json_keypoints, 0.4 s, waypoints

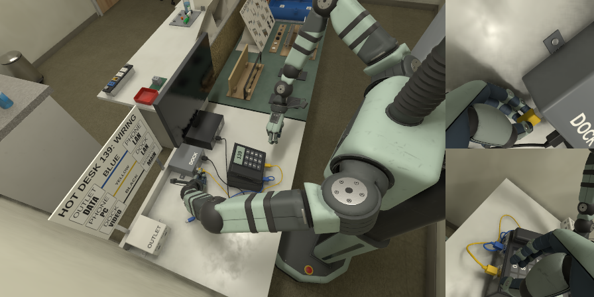R 334 -70 186, -17 -1 -99, -3 100 0, 22, tips 13 26 105, 17 57 106, 4 64 105, -8 28 56. L 582 180 47, 45 -88 -16, 11 -12 99, 7, tips 11 -37 103, 20 -56 106, 2 -57 109, -8 -28 56. Base. Camera 168 452 942, 37 -40 -84, -82 -56 -10
{"right": {"points": [354.4, -69.1, 304.3, 335.1, -91.3, 186.0, 333.9, -49.0, 185.9], "thumb": [12.7, 25.8, 104.9], "index": [16.9, 57.3, 106.3], "middle": [3.7, 63.9, 105.2], "ring": [-8.0, 27.6, 56.3]}, "left": {"points": [528.8, 286.1, 65.4, 583.6, 178.7, 60.1, 580.8, 181.9, 33.4], "thumb": [10.5, -37.3, 102.9], "index": [19.8, -56.4, 106.3], "middle": [2.1, -57.5, 108.7], "ring": [-7.9, -27.7, 56.2]}, "base": [0.0, 0.0, 0.000]}

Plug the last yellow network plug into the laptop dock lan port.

{"right": {"points": [354.7, -68.8, 304.2, 335.4, -91.1, 185.9, 334.2, -48.6, 185.7], "thumb": [12.7, 25.9, 104.9], "index": [16.2, 57.3, 106.3], "middle": [3.7, 64.4, 105.9], "ring": [-7.7, 27.3, 55.9]}, "left": {"points": [530.9, 285.2, 68.4, 588.5, 179.9, 58.8, 585.8, 182.1, 39.1], "thumb": [16.1, -64.5, 86.9], "index": [18.0, -40.4, 101.1], "middle": [3.1, -42.2, 103.2], "ring": [-8.1, -27.4, 55.9]}, "base": [0.1, 0.0, 0.000]}
